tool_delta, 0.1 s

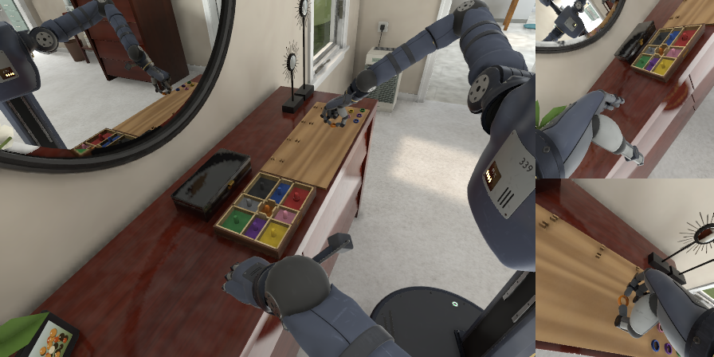R 203 623 1014, 0 100 0, -79 0 61, 9, tips 18 30 107, 18 63 108, 6 45 66, -10 42 58, -22 41 53. L -50 510 262, 0 100 0, 64 0 -77, 96, tips 15 12 123, 21 -106 124, 4 -106 125, -13 -107 122, -28 -104 102. Base. Camera 1461, -6 65 76, 100 9 0

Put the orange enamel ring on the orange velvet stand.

R554496500500501494491t500503498i501495498m500500499r500501499l500500499 L500500500 B500500500
